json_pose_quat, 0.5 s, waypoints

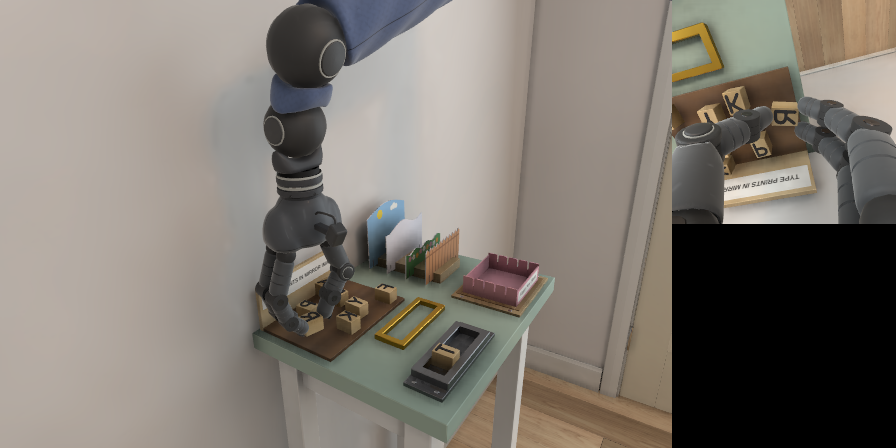R 680 79 52, 1 0 -100, 17 99 0, 25, tips 0 -24 177, 15 24 178, -15 24 178. Camera 215 443 409, 69 -63 -36, -69 -72 -5
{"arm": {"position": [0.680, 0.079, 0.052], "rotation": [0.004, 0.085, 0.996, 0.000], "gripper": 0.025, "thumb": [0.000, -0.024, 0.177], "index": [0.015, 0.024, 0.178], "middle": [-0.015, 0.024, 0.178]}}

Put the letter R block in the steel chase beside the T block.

{"arm": {"position": [0.645, 0.057, 0.072], "rotation": [0.166, -0.138, 0.975, 0.048], "gripper": 0.010, "thumb": [0.000, -0.018, 0.175], "index": [0.015, 0.019, 0.176], "middle": [-0.015, 0.020, 0.176]}}
